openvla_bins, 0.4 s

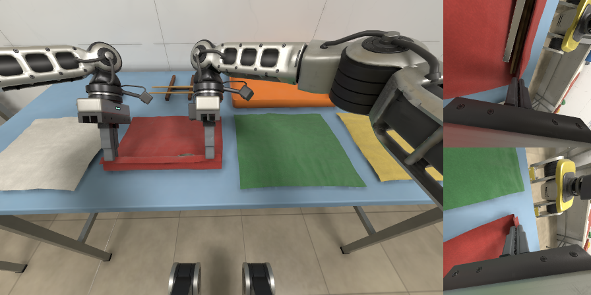R -27 13 398, 1 99 12, 2 12 -99, 2. L -256 18 395, 2 99 11, 2 11 -99, 2. Base. Head 0 49. Camera 345, 0 -66 -75

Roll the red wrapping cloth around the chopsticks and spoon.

128 127 129 126 128 128 7 128 127 129 128 128 128 7 128 128 128 128 128
